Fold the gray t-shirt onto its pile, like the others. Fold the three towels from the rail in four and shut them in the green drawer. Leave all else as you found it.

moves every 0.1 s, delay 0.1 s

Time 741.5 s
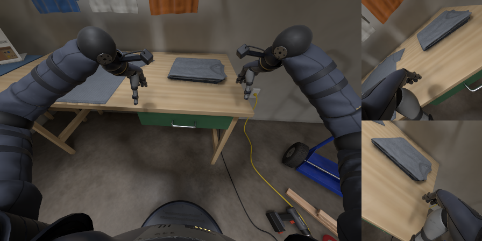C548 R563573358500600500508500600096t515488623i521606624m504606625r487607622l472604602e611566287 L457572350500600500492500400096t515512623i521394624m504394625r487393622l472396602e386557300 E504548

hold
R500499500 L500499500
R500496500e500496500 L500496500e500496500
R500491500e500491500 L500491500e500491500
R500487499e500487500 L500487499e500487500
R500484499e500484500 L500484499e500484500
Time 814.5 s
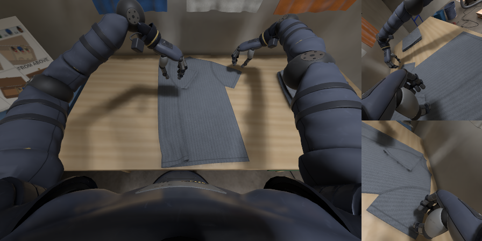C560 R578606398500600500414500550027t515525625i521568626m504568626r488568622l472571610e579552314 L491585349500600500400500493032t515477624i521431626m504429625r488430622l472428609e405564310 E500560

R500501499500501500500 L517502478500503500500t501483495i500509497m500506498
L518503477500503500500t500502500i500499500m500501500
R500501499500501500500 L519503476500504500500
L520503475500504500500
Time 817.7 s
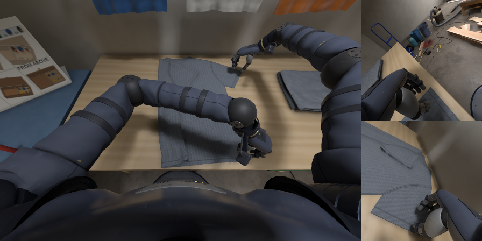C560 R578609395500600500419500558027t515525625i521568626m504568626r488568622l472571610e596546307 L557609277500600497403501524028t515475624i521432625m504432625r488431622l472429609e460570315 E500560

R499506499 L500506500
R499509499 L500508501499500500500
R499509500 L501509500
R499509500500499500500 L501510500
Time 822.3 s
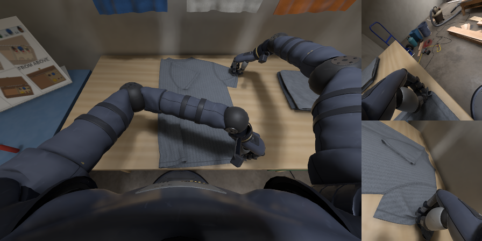C560 R578618395500600500418500557000t514539625i522550626m504551626r488548622l472549609e594552309 L558619278501600496403502524000t516457622i521443625m504447624r488449622l473446609e460575314 E500560

Lm501506498
R501506500
Lr500501500
L500504502t503474487i500519492m501507497l500501500
Lr500501500
hold
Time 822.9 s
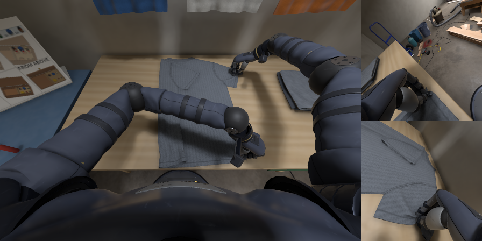C560 R578618395500600501418500557000t514540625i522550626m504551626r488548622l472549609e594552309 L558619277501600496403502524000t515458622i517443625m504447624r488450622l472448609e460575314 E500560

Lt504474487
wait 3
R500500500 L499502501
R499494500499499500500 L499500501
R498488501 L499497501
R496484500500499500500 L499495500
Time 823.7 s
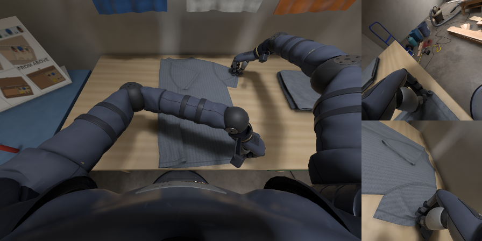C560 R577617395500600500418500557000t514540625i522550626m504551626r488548622l472549609e594551308 L557618277500600496403501524000t515457623i516443625m504448624r488450622l472449609e459575313 E500560

R494482499500499500500 L498493499
R494482500500499500500 L498492499500501501500r500501500
R493483500500498500500 L498493500
R492482500 L498493500
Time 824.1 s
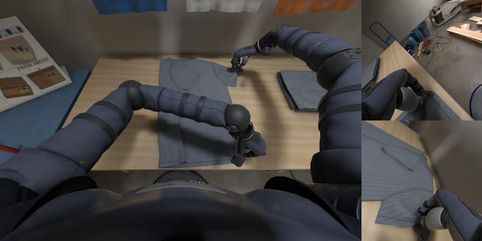C560 R575610395500600500417500556000t514540625i522550626m504551626r488548622l472549609e595546308 L557616277500600496403500525000t515457623i516443625m504448624r488450622l472449609e459573314 E500560

R490482500500498500500 L497493500
R489482500501498500500 L497494500
R487484500501497500500 L496495500
R487485500501497500500 L496494500
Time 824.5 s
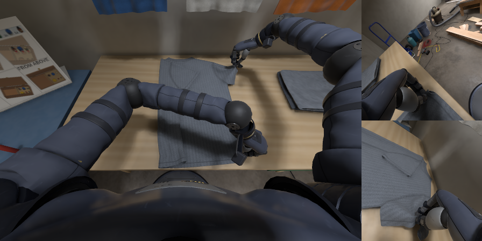C560 R571603395500600500415500553000t514540625i522550626m504551626r488547622l472549609e594542308 L556613277499600496403500525000t515457623i516443625m504448624r488451622l472449609e459572314 E500560

R485486499502498500500 L496495500
R485486500502498500500 L495495500
R486488500501498500500 L495496499
R486489500501498500500 L495497500
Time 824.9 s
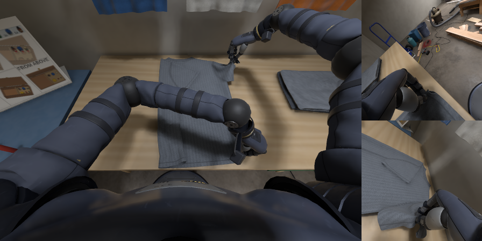C560 R565596395500600503413499550000t514540625i522550626m504551626r488547622l472549609e594538307 L554611277499600496403500525000t515457623i516443625m504448624r488451622l472449609e457571315 E500560

R487492500501498500500 L496497500
R489493500 L497498500
R493495500501499501500 L498499500
hold
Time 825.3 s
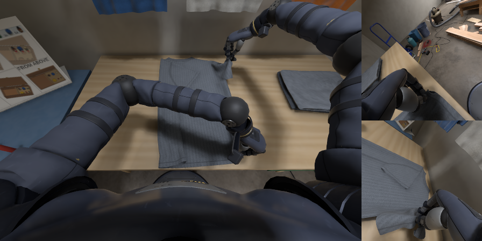C560 R559592395500600504412498547000t514540625i522550626m504551626r488547622l472549609e593535308 L552609277499600496403500525000t515457623i516443625m504448624r488451622l472449609e456570315 E500560

R500501499500500500500
hold
R501500500
hold
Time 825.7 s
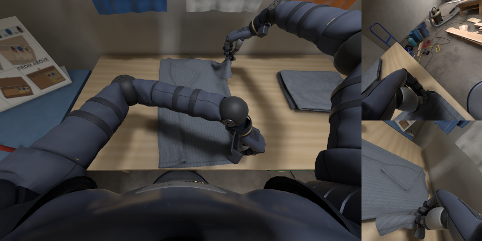C560 R559592395500600505412498547000t514540625i522550626m504551626r488547622l472549609e593535307 L552609277499600496403500525000t515457623i516443625m504448624r488451622l472449609e455570316 E500560

L500500499
hold
hold
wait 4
R495496500501499500500 L497498500500500499500
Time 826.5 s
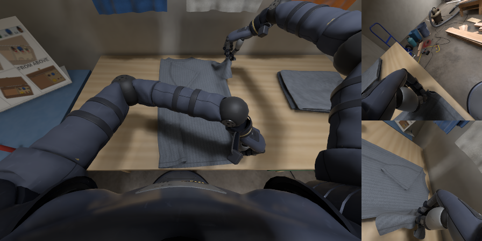C560 R559592395500600505412498547000t514540625i522550626m504551626r488547622l472549609e593535307 L552609277499600496403500525000t515457623i516443625m504448624r488451622l472449609e455570316 E500560

R490493500501498500500 L495497500500500498500
R487492499501498500500 L493496499500499497500
R486493499501498499500 L492496499
R485493499501498499500 L492496499500500498500
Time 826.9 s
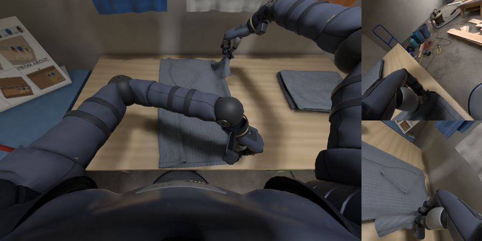C560 R555589395500600506411497545000t514540625i522550626m504551626r488547622l472549609e592534308 L550608277502600496403503524000t515457623i517443625m504448624r488451622l472449609e453571316 E500560

R485493500502497500500 L492496499500500497500
R484493500502497500500 L491497499500500497500
R482494499502497499500 L490498500500500497500
R481495499503496498500 L490498500500500496500
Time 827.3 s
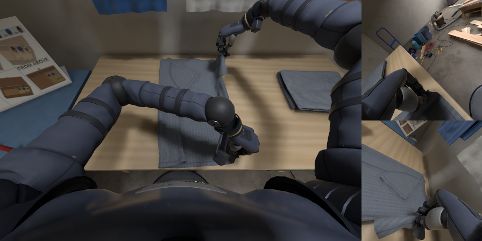C560 R548587395501600508409497541000t514540625i522550626m504551626r488547622l472549609e590532308 L546607277506600496403507524000t515457623i517443625m504447624r488451622l472449609e448571316 E500560

R480495499504496497500 L489498500500500496500
R478496500504496496500 L488498500500500496500
R478497500504495496500 L488499499500500495500
R477499499504495496500 L488500499500500496500
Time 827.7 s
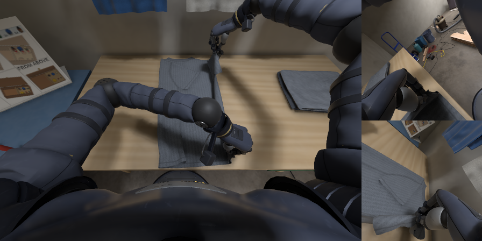C560 R539585396505599514406500535000t514540625i522550626m504551626r488547622l472549609e587529309 L541606277513599496404513524000t516457623i516443625m504447624r488451622l472449609e441573316 E500560

R477500500504496496500e487491503 L488500500500499496500
R476502500503497496500 L490501500500499496500
R476503500503498496500 L490502499500500497500
R476506500503497496500 L490503499500500497500
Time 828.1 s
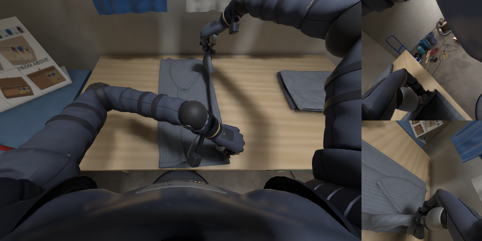C560 R529585396510598519405504530000t514540625i522551626m504551626r488547622l472549609e581527311 L537606277519598497405519523000t516457623i516443625m504447624r488451622l472449609e433577315 E500560

R477507500503497496500 L491503500500500497500
R477509500503498496500 L491504499500500496500
R477509499502498496500 L491504499500500496500
R478510499502498495500 L492504500500500497500
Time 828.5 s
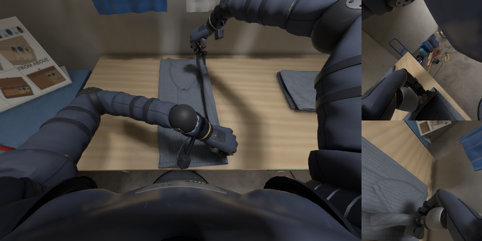C560 R519589396515596524404509526000t514541625i522551626m504551626r488547622l472549609e574526313 L533608277524597497406524523000t516457623i516443625m504447624r488451622l472449609e426579312 E500560

R480511499503498495500 L493503500500500497500
R481512500503498496500 L493504500500500497500
R482514500503498496500e487509505 L493504499500500497500
R483515500503499496500e489513506 L494504499500500497500
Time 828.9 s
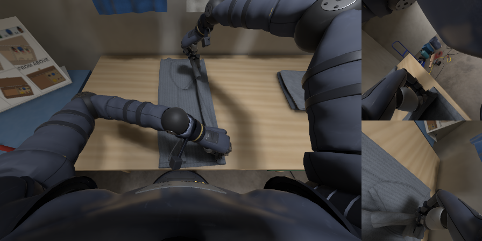C560 R511594396521594528404515524000t514541625i522551626m504551626r488547622l472549609e566526315 L530609277529596497407529523000t516457623i516443625m504447624r488451622l472449609e420582310 E500560

R484516500503499496500e489511504 L495504500500500497500
R485516499502499496500e487510504 L495505500500500497500
R486516499502499497500e488511504 L494505499500500497500
R487515500502499497500e489512503 L495504499500500497500
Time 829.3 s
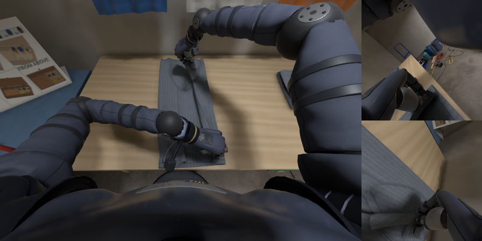C560 R504601396526591531405520523000t514541625i522551626m504551626r488547622l472549609e561531317 L528611277533594497408533523000t516457622i516443625m504447624r488451622l472449609e415584307 E500560

R489515500502499496500 L496504500500500498500
R490515500501499496500 L497505500500500498500
R491514500501499497500 L497505499500500497500
R491514500501499497500 L496504499500500497500
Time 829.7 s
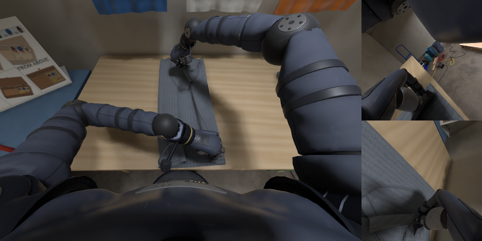C560 R499607396531589533405524522000t514541625i522551626m504551626r488547622l472549609e555536318 L526613276537593497410537523000t516457622i516443625m504447624r488451622l472449609e411586305 E500560

R492513500501499497500 L497504499500500498500
R493512500501500498500 L497505500500500498500
R494511500501500498500 L498504500500500498500
R497506500e496508502 L499502500
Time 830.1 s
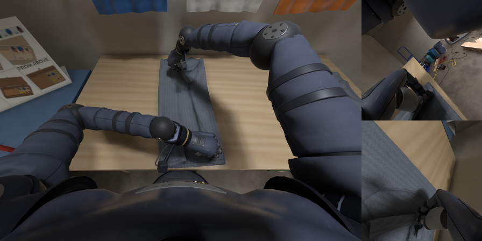C560 R496613397534587535406528522000t514541625i522551626m504551626r488547622l472549609e550539318 L525615276540592497411540523000t516457622i516443625m504447624r488451622l472449609e408588302 E500560

hold
hold
R500500500
hold
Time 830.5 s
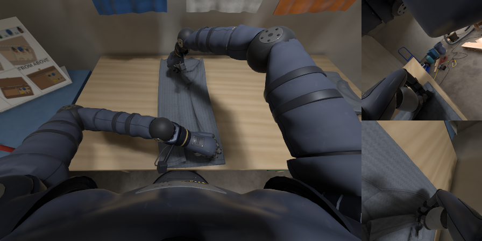C560 R496614397534587535407528521000t514541625i522551626m504551626r488547622l472549609e550541319 L525615276541591497411540523000t516457622i516443625m504447624r488451622l472449609e407588302 E500560

hold
Rt504527487i498487494m501494496r499503500l500504501 L500500500500500501500t502481491i503515494m501503498r500496500l499497500
R500499500500500501500t502506496i499504500m500506499r499513501l499511501 L501500500500500503500t501499498i504502498m500493500r500489501l499489501
Rt501486500i499515500m500513500r500518501l499518501 L501499500500500505500t499515502i502491500m500487501r500485500l500481500
R501499500500501501500t501482500i498513499m500517500r500518500l500518500 L501499500500500505500t498519502i502488500m500487501r500483501l500486500
R501499500t501479500i498516498m500514500l501511500 L501500500500500505500t498520502i502487501m500488501r500489499l501494499
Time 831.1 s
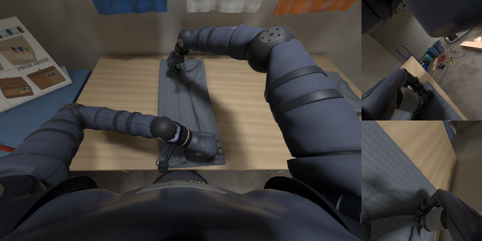C560 R495614397534587535406528521000t514541623i522556626m504557625r487558623l471558610e550541319 L525615276537593497410537523002t517459622i520442625m504442624r488442622l471439610e409587303 E500560

R501499500500500501500t500490500i499508500m500507500r500506499l501507499 L500500500500500505500t500509500i502494500m500494500r500493500l501495499
R500499500500500501500t500498500i500504500 L500499500500500504500t500503500
R501499500500501501500 L501500500500500504500t500499500i500501500r500499500
R500499500500501501500 L501500500500500505500
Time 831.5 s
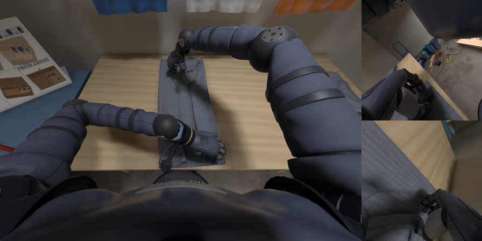C560 R496614397533588535406526522032t515523624i521570625m504570625r487569622l472571609e551541319 L525615276530595497408530523031t515476624i522430625m504430625r488430622l473429609e412585305 E500560

R501499500 L500500500500500505500
R501499500500501501500 L500499500500500505500
R500498500 L501500500500500505500
R500499500500500501500 L501500500500501504500
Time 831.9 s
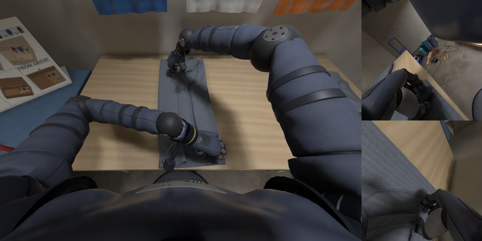C560 R496613397532588534406525523030t515524624i521569625m504570625r487570622l472572609e551541319 L525615276523597497406523523030t515476624i521431625m504430625r488430622l473428609e415583308 E500560

R500499500500500501500 L501500500500501504500
L500500500500500503500
hold
hold
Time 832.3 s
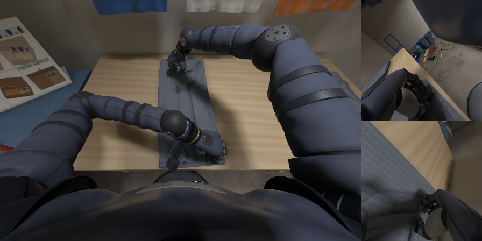C560 R496613397531589534406524524030t515524624i521569625m504570625r487570622l472572609e552540318 L525616276518598496405518524030t515476624i521431625m504430625r488430622l473428609e418581310 E500560

hold
R503496500500501502500 L500499500500500503500e505493505
R507492500499502503500 L501499500500500505500
R509490500499502504500 L502499501500500506500
R509490500500502504500 L501499500500500507500
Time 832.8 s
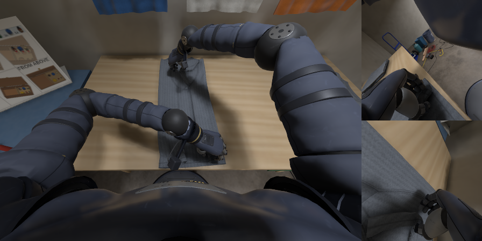C560 R497611397530589533406522525030t515524624i521569625m504570625r487570622l472572609e554539318 L525615277514599497404514524030t515476624i521431625m504430625r488430622l473428609e420579311 E500560

R509491501500503504500 L500498501500500507500
R509491501499503504500 L501498500500501508500
R510493501499503504500 L501499500500501508500
R512494501499503504500 L502500500500500508500
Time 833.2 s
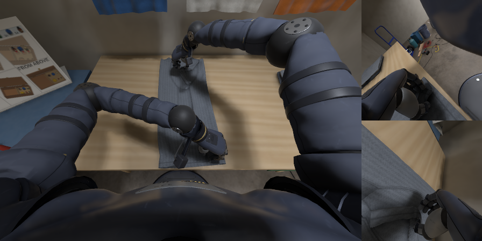C560 R501607397525591532406516529030t515524624i521569625m504570625r487570622l472572609e560537318 L525615277503600497403504524030t515476624i521431625m504430625r488430622l473428609e426575314 E500560

R513495501499503504500 L501500501500500508500
R512496501500502504500 L501499500500501508500
R514498501 L500499500
R515500501 L500500500500500502500
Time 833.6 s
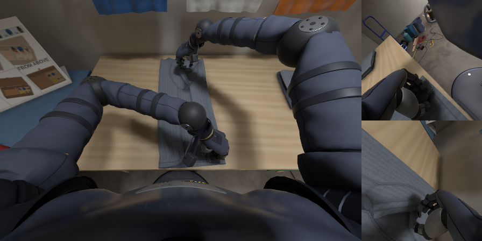C560 R506605397521593530406511532030t515524624i521569625m504570625r487570622l472572609e566536317 L525615277491600497403492525030t515476624i521431625m504430625r488430622l473428609e433571316 E500560

R516502502
R518503502
R519503502 L499500500
R519504502
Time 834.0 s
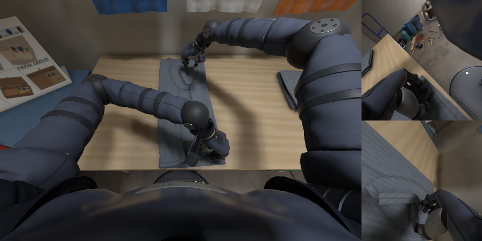C560 R513606398521593530406510532030t515524624i521569625m504570625r487570622l472572609e571537316 L525615277489599497404490525030t515476624i521431625m504430625r488430622l473428609e434570317 E500560

R517505502
R515506502
R512507501 L499501500
R509510501500501500500
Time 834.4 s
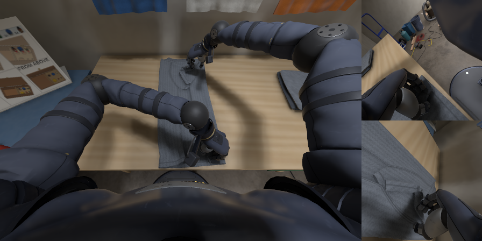C560 R521608399521593530406510532030t515524624i521569625m504570625r487570622l472572609e576539315 L524615277489599497404490525030t515476624i521431625m504430625r488430622l473428609e433570317 E500560

R505515500 L498501500
R503518500 L497500500
R500513500 L496500500
R495505500 L495500499
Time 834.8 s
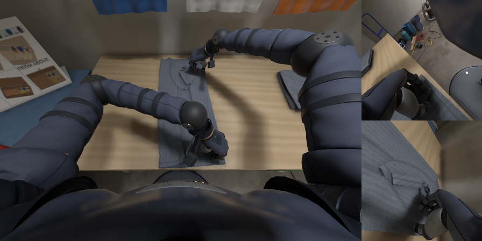C560 R524614399521593530406510533030t515524624i521569625m504570625r487570622l472572609e577543315 L523615277489599497404490525030t515476624i521431625m504430625r488430622l473428609e432571316 E500560

R489501500 L494500499
R484500501 L493500500
R479500501 L493500500
R477500501 L493500500
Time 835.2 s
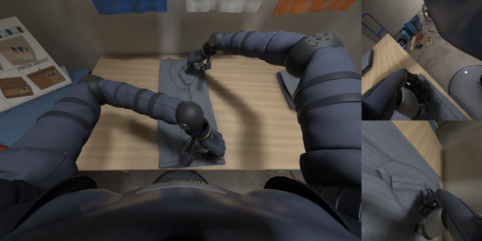C560 R519615399521593530406510533030t515524624i521569625m504570625r487570622l472572609e574543316 L521615277489599497404490525030t515476624i521431625m504430625r488430622l473428609e430571316 E500560

R477500501 L493500500
R479500501 L493500499
R480500501 L493500499
R481499501 L494500500
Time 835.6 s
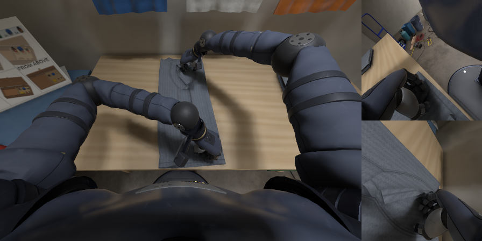C560 R510615400521593530406510533030t515524624i521569625m504570625r487570622l472572609e566544318 L518615277489599497404490525030t515476624i521431625m504430625r488430622l473428609e427571316 E500560

R481499501 L494500500
R481500502 L494500500
R481500502 L495500500
R482500501 L495500500
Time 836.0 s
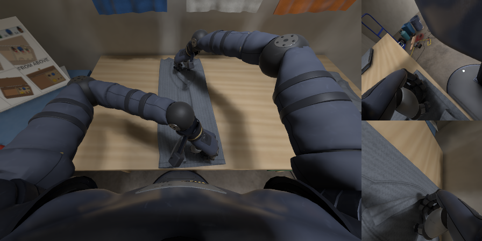C560 R501615401521593530406510533030t515524624i521569625m504570625r487570622l472572609e558545319 L515615277489599497404490525030t515476624i521431625m504430625r488430622l473428609e424570315 E500560

R483500501 L495500500
R485500501 L495499500
R486499501 L495499500
R488499501 L494500500
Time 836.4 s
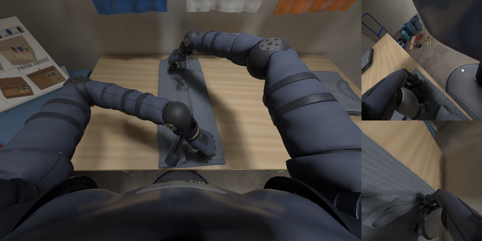C560 R494615401521593530406510533030t515524624i521569625m504570625r487570622l472572609e551547319 L513615277489599496404490525030t515476624i521431625m504430625r488430622l473428609e421570315 E500560

R490499500 L494500500
R492499500 L495499500
R494496500 L495495500
R495492499 L495492500
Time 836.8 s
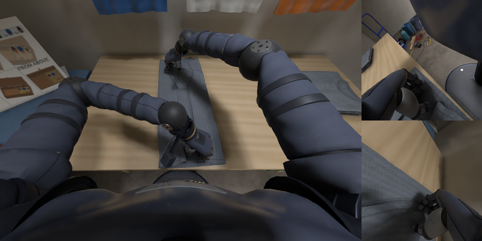C560 R490615402521593530406510533030t515524624i521569625m504570625r487570622l472572609e547548319 L511615277489599497404490525030t515476624i521431625m504430625r488430622l473428609e419570314 E500560

R496488499e501499501 L495490500
R496488499 L495489501
R497488499 L495488501
R497488499 L495489500
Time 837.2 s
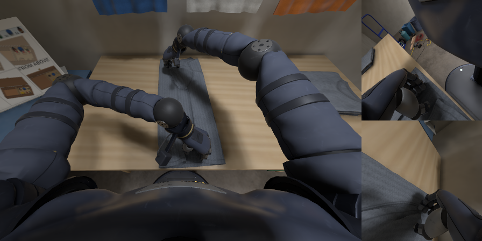C560 R488611401521593530406510533030t515524624i521569625m504570625r487570622l472572609e547547319 L508611277489599497404490525030t515476624i521431625m504430625r488430622l473428609e416568314 E500560

L497494500
R500497500
hold
hold
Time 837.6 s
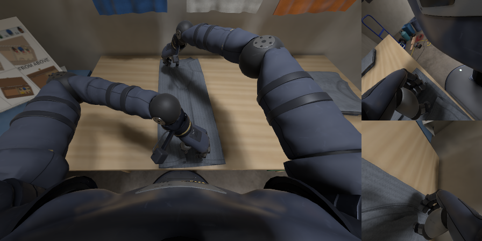C560 R487608401521593530406510533030t515524624i521569625m504570625r487570622l472572609e547546319 L507608277489599497404490525030t515476624i521431625m504430625r488430622l473428609e415566314 E500560

L500499500
R500496499 L500495500e499493501
R500489500e501493500 L500489500e499487501
R500481500e500486500 L500482499e500482500
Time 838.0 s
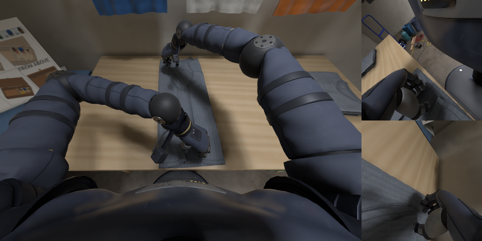C560 R487607401521593530406510533030t515524624i521569625m504570625r487570622l472572609e547546319 L507608278489599497404490525030t515476624i521431625m504430625r488430622l473428609e415565314 E500560

R500477499e500479500 L500476499e500478500
R500472500e500474500 L500472499e500474501
R500475500e500477500 L500476500e500476500
R500478500e500478500 L500479500e500478500
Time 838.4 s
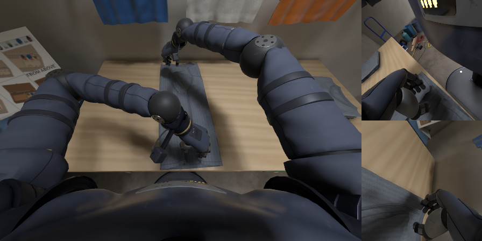C560 R487606401521593530406510533030t515524624i521569625m504570625r487570622l472572609e547547319 L507606277489599497404490525030t515476624i521431625m504430625r488430622l473428609e415565314 E500560

R500478500e500478500 L500478500e500478500
R500478500e500478500 L500478500e500478500
R500478499e500478500 L500478500e500479500
R500480499e500480500 L500480500e500480500
